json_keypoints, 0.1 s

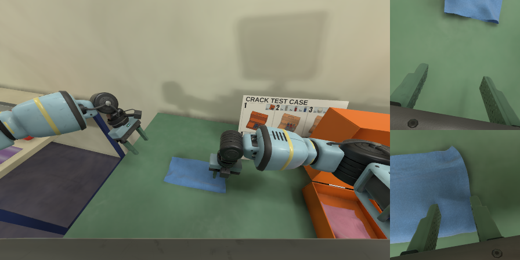R 406 -107 31, 2 2 -100, -16 -99 -2, 40. L 506 235 116, -10 -35 -93, -97 26 1, 70. Base. Head 0 44. Camera 148 0 549, 72 0 -70, 0 -100 0
{"right": {"points": [404.1, -109.0, 151.3, 410.6, -77.6, 31.8, 401.3, -136.6, 30.8]}, "left": {"points": [517.8, 277.0, 227.2, 462.4, 246.2, 115.9, 548.9, 223.2, 115.3]}, "base": [0.0, 0.0, 0.000], "head": [0.001, 0.769]}

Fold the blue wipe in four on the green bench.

{"right": {"points": [404.1, -109.0, 146.3, 410.6, -77.6, 26.8, 401.3, -136.6, 25.8]}, "left": {"points": [517.7, 276.9, 227.0, 462.4, 246.1, 115.8, 548.9, 223.1, 115.1]}, "head": [0.001, 0.770]}
